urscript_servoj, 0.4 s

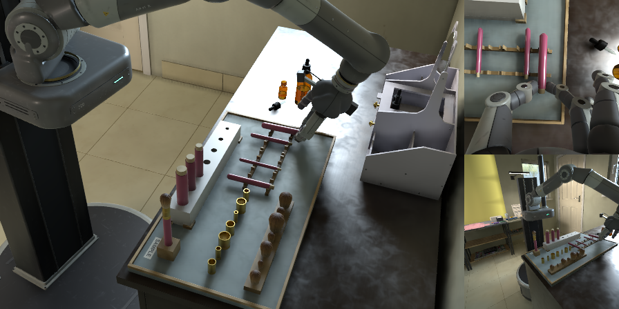R joints -24 63 14 64 -31 92 -93, 543 345 49, -42 -8 -91, -17 98 -1, 9, tips 0 -17 175, 30 102 173, 0 15 177, -30 102 173. Torso joints 719. Base. Camera 893 -697 865, -36 68 -64, 87 49 3
servoj([-0.4209, 1.0987, 0.2422, 1.1194, -0.5324, 1.6056, -1.6205])
rq_move(239)
set_thumb([0.000, -0.017, 0.175])
set_index([0.030, 0.102, 0.173])
set_middle([0.000, 0.015, 0.177])
set_ring([-0.030, 0.102, 0.173])
set_torso([0.719])
set_base([0.000, 0.000, 0.0000])

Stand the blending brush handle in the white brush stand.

servoj([-0.4274, 0.8993, 0.2172, 1.3828, -0.4956, 1.3813, -1.3953])
rq_move(255)
set_thumb([0.000, 0.007, 0.163])
set_index([0.030, 0.098, 0.176])
set_middle([0.000, -0.022, 0.155])
set_ring([-0.030, 0.094, 0.177])
